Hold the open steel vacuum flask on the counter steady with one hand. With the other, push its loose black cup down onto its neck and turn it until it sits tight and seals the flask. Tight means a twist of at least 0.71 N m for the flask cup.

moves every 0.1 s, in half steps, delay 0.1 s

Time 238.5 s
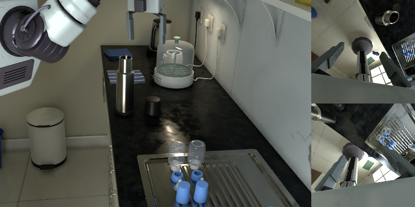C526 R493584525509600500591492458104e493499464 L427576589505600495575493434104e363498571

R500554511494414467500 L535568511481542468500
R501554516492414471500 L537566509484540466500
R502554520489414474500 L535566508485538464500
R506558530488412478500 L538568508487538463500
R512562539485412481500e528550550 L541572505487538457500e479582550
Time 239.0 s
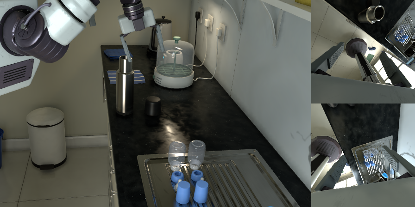C526 R494598530531594510589467533104e492502473 L436594592527593474541465416104e356516588

R516570551482412487500 L544578508490538452500
R519580564479416495500e541580558 L544582508492538445500
R521590577479424504500e539592562 L544586508497536439500
R523598586481438512500e535600566 L542590507500534434500
R523602591487458521500e531612567 L541586505506528434500
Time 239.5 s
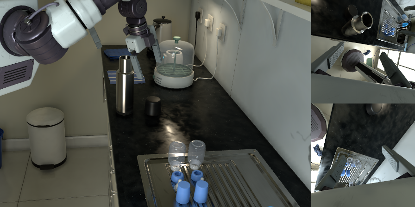C526 R498618546525596514549475584104e501520487 L447613594553573458495453412104e350540598

R522602593494478531500 L537582504509522434500
R519604592502500537500 L531574504513516438500
R517602594510518543500 L527570502516510441500
R514602597519536546500 L523564501518506444500
R516602598526552550500 L521564499523502445500
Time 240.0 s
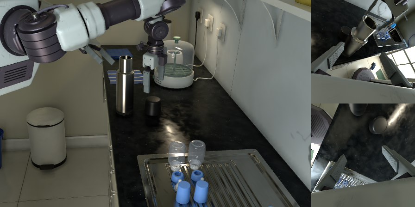C526 R503643568496599516554489583104e504546500 L454631596577546455464473411104e345567601

R514592594528558547500 L518556499523498451500
R515578582526558542500 L516546499521496461500
R514556561522550532500 L510532499515494472500
R510540540516540523500 L504522499510496479500
R509520521512526516500 L500512497507496487500
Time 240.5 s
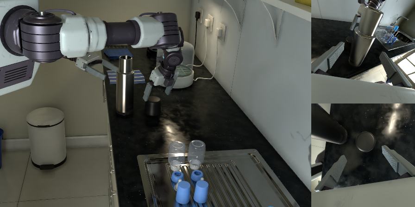C526 R506660585478590537583498555104e504567503 L458641596588528462461496408104e344583599

R504506510 L500504497504498493500
hold
hold
R497498497
hold
hold
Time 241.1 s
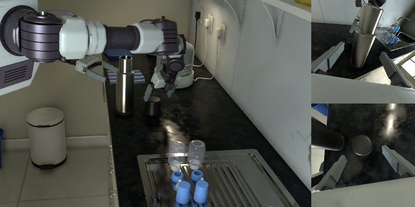C526 R507662587477588542587500549104e504572502 L458643596590525464462500407104e343587598

R496496496
L499496496
R496496496
hold
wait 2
R493512504 L517506492
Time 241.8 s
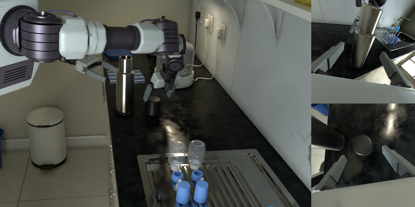C526 R507662587477588542587500548104e504572501 L458642596590525464462500407104e343586598

R488530514 L537512484
R482550522 L562520472e568524491
R485560528 L573522469
R482562528 L576522467
R482556525501502499488 L567518469500500500489
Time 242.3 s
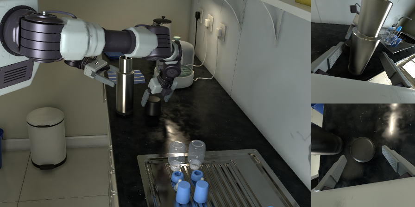C526 R504671592476588542587500549104e499578507 L469646592590525463462500407104e353590597

R485540517 L550512474
R488528511500502497460 L534508481500500500460
R494514503499500499460 L517504489500498500460
R494504500500500500460 L506500494500500500460
R497498497501500499460 L500498500500500500460
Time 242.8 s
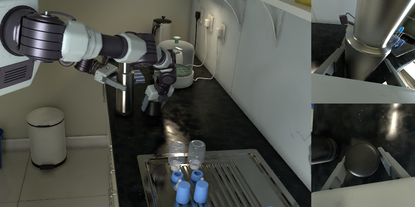C526 R502679596477588542588500548073e488587515 L479649588590525463462500407074e363594593

R496498496501500499490 L500498497501500501460
R496498493500500500490 L500498497501500501490
R497498494500500500490 L500498497500500500490
L499498499500500500490
hold
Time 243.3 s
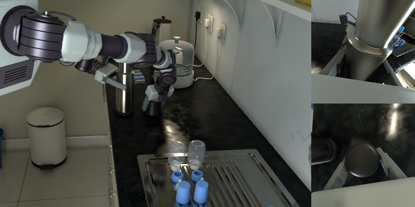C526 R502679596477588542588500548072e488587515 L479649588589525463462499407072e364594593

hold
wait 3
R496502493499514501500
R495506491496528501500
R493504490494546503500
R496498487494558503500e532496470
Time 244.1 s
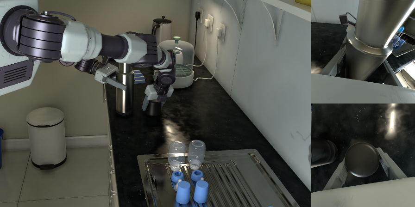C526 R502680596480588543591500541072e490587513 L479649588589525463462500407072e364594593

R500484489497564503500
R509462495500564497500
R520428509505554487500
R531400521504540475500
R537378528497524465500
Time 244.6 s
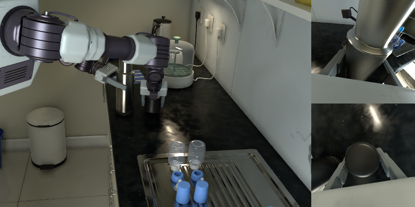C526 R504672596507588547600497492072e499581506 L479649588589526463462499408072e363594594

R534368533488512461500e459414567
R515360530483508467500e441402578
R491358525479506478500
R456362514482500498500
R429368507487492518500
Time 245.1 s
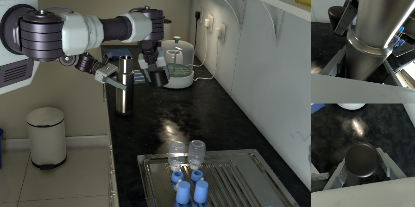C526 R509644603531587538595473484072e492564517 L479649588589526463462499408072e364594593

R404378497496476540500
R391388490504460551500e523444470
R385404474510440551500e548456443
R387424459513428540500e551472441
R400456449514424520500
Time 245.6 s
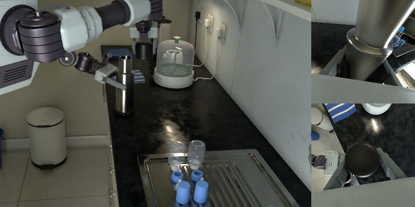C526 R486615602494592540599501512072e495547511 L479649588589526463462500407072e363594594

R419480450513430505500
R443500460511446495500
R461502471509462495500
R478504482506478497500
R490500490501490499500
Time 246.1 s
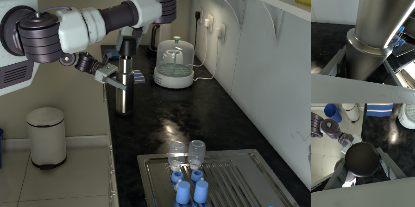C526 R471612593474588540585500553072e502548504 L479649588589526463462500407072e363594593

R496500496500496500500
hold
hold
hold
R499498496
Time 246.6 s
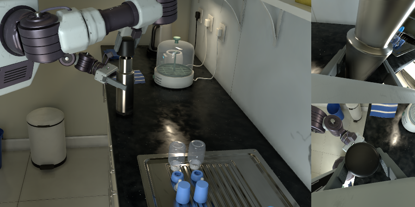C526 R471612593473588540583500556072e501548504 L479649588589526463462500407072e363594593

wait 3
R497500497
R497510497
R496524498
R499534499
R499536499
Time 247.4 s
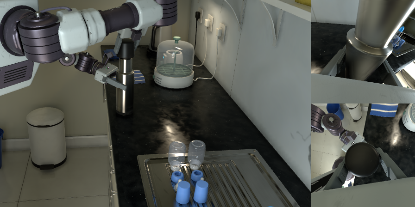C526 R470615593473588540583500556072e502549504 L479649588589526463462500407072e363594593

R499538499501500499500
R497542497
R497544497
R500540497
R499534496
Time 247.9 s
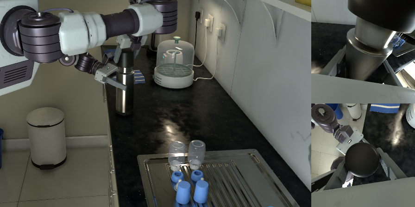C526 R470626593474588540583499556072e502557505 L479649588589526463462500407072e363594593

R499526496
R497518497
R497514497
hold
hold
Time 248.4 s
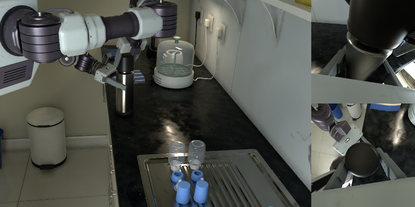C526 R470629593474588540583499556072e502559505 L479649588589526463462500407072e364594593

R500500500500500500524
hold
hold
hold
hold
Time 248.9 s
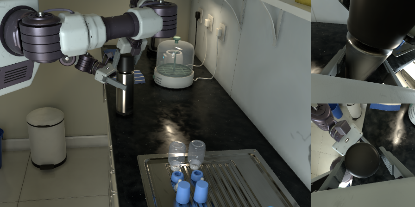C526 R471629593474588540583499556095e502559505 L479649588589526463462499407072e363594594

hold
R499498496499498499500
R499502493493484496500
R497504491486466491500
R497506489481444483500
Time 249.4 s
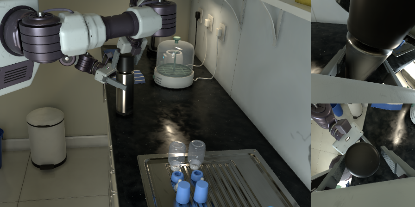C526 R471630592472590534577500564096e500557508 L479649588589526463462500407072e363594594

R497504489479424475500
R499502487481406468500
R502498490484394466500
R505496490490386463500e369460580
R507494493498386463500
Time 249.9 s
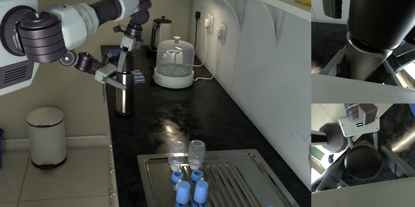C526 R471631591482598503513500599096e474546528 L479649588589526463462499407072e364594593

R509496492505384468500
R507500493506386475500e471480508
R504500493506386486500e487492504
R500500494503386494500e493504504
R499500496501384499500e496508504
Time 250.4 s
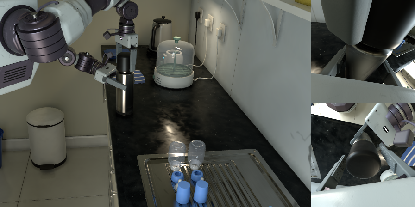C526 R472630591500600500435500576096e468540530 L479649588589526463462500407072e364594593

R499500496500384500500
R500500494500384500500e493504504
R500498494500386500500e494510506
R500498494500386500500
R499498496500386500500e494510506
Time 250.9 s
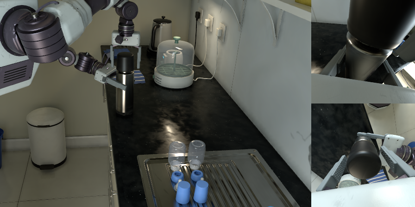C526 R472630591500600500400500492096e468539530 L479649588589526463462500407072e363594593

R500498494500384500500e494510506
R499500496500384500500e496510504
R500500494500384500500e494510506
R499498496500384500500
R500498494500386500500
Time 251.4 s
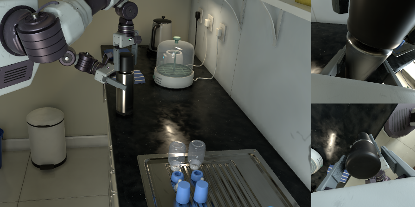C526 R472630591500600500448500415096e468539530 L479649588589526463462500407072e363594594

R500498494500384500500
R500498494500384500500
R499498496499390501500
R502498496500408500500
R499498496500430500460
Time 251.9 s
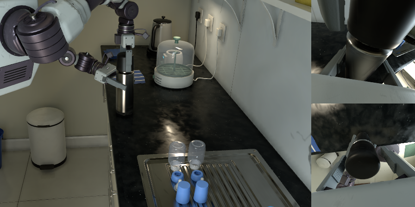C526 R472630591500600500536500407096e466534529 L479649588589526463462500407072e363594593

R499498496500458500460
R499500496500482500460
R502500496501498501460
R502498496501502501460
R500498494500502500460
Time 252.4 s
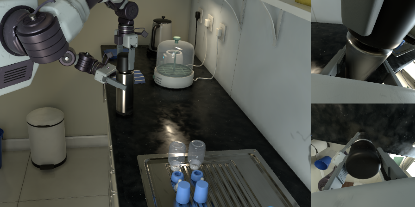C526 R472631591500600500558500419074e464533529 L479649588589526463462500407072e364594594

R500498494500500500490
R500498494500500500490
R502498496500500500490
hold
hold
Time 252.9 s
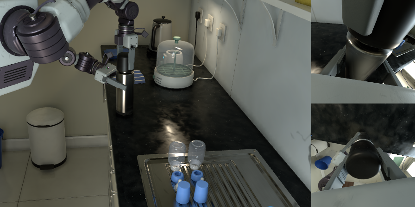C526 R472631591500600500558500419072e464533529 L479649588589526463462500407072e364594594

hold
hold
R500498494
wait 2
R500498494500508500500
R502500496500542500500
R502504496500580500500
R502506496500606500500
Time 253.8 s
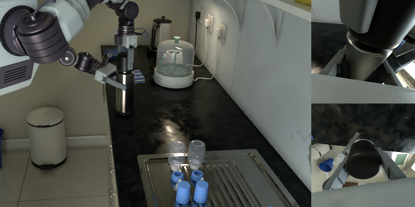C526 R472631591500600500545500411072e465533529 L479649588589526463462500408072e364594594

R500506494500612500500
R500506494499616499500
R500506494499614499500
R502504496499616499500
R502504493500616497500
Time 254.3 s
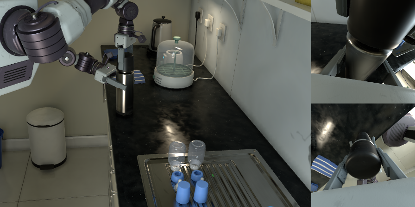C526 R472631591499600500458500409072e467539530 L479649588589525463462499408072e364594593

R502504493500616497500
R502504493500614497500
R502504493499614499500
R502506493499614499500
R502504493499614499500
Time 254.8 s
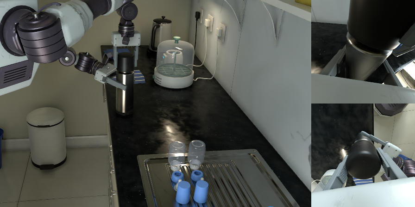C526 R472631591499600500402499479072e469544530 L479649588589526463462499408072e364594593

R502504493499614499500
R500504492499614499500
R500506492499614499500
R500504492499614499500
R500504492499616499500
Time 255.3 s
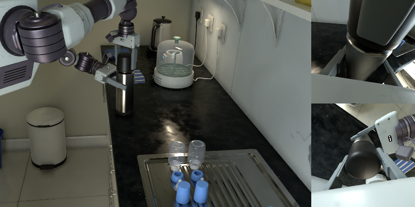C526 R472631591500600501430499571072e469550532 L479649588589526463462499407072e364594593

R500506492499616499500
R500506492500614500500 L499498496501500499500
R500504492500614500500
R500504492499614501500
R499506493499616501500
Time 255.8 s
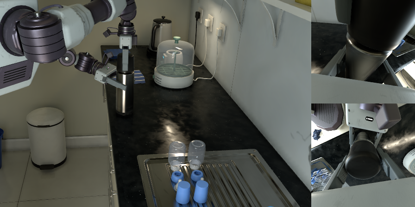C526 R472631591500600501514499599072e469551532 L479649588589526463462499407072e364594593

R499506493499616501500
R499504493500614500500
R499504493500614500500
R499506493500614500500
R499506493500614500500
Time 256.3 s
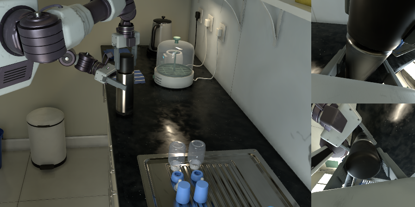C526 R472631591500600500582500557072e468551532 L479649588589525463462499407072e364594593

R500504494500616500500
R500504494501614501500
R500504494500606500500
R500504494500582500500
R500504494500556500500
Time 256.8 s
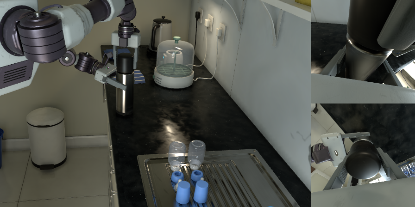C526 R472632591500600499596500472072e468551532 L479649588589525463462499407072e364594593

R502504493500538500500
R502506493500534500500
R502506493500534500500
R500504494501536499500
R502504493501536499500
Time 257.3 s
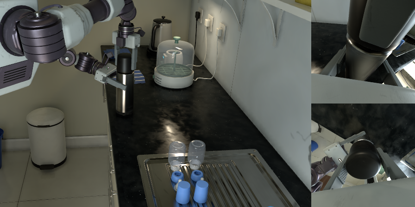C526 R472632591500600499583500444072e467551533 L479649588589525463461499408072e364594593

R502506493500536500500
R500506494500528500500
R500504494500522500500 L499498499
R499498493500496500500 L500498497500500500500
R500498494 L500498497
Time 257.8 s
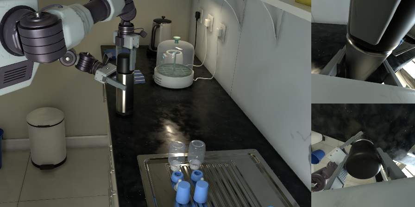C526 R472632591500600499571500430072e467551532 L479649588588525461460500409072e364594593

hold
hold
hold
R499498493501498499532 L499498496500504500532
hold
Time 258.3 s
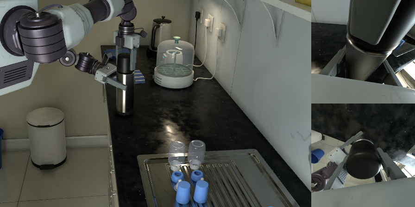C526 R472632591500600499573499432072e467551533 L479649588589525463461500408072e364594593

hold
hold
R499500493501498501500
hold
hold
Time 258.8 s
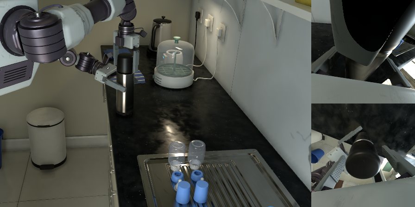C526 R472632591500600500574500433104e468551532 L479649588589525461460499408104e364595593

hold
R497494494 L493496498
R497474494 L476492506
R499448493 L453486517
R499418493 L426476529
R496402493e462428500 L408470537
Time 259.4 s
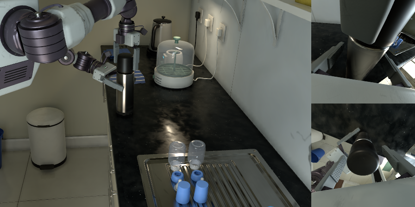C526 R472626591500600500574500433104e467545531 L474648590589525461460499408104e357592595

R496400493e455430502 L404470538
R497412491e456442500 L414474534500500500500
R500436492e463460502 L436478525
R502460493e472476502 L459486517
R502482493 L481492507
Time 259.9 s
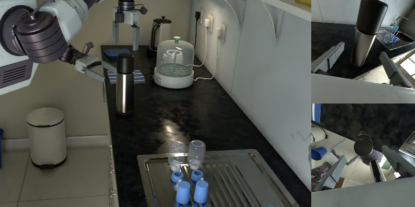C526 R472606591500600500574500433104e460531530 L454642598589525461460500408104e342586598

hold
R500498492 L500498497
hold
hold
hold
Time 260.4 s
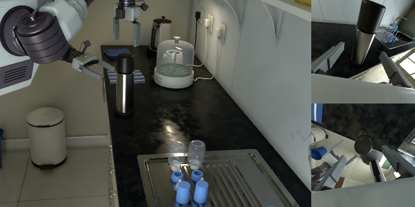C526 R472604591500600500574500433104e459530530 L453642599589525461460499408104e341586598

hold
hold
hold
hold
hold
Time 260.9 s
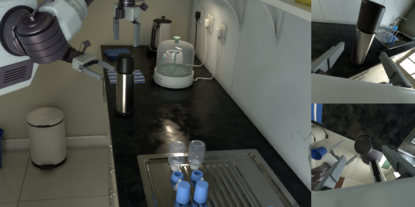C526 R472604591500600500574500433104e459530530 L453642599589525461460499408104e341586598

hold
hold
hold
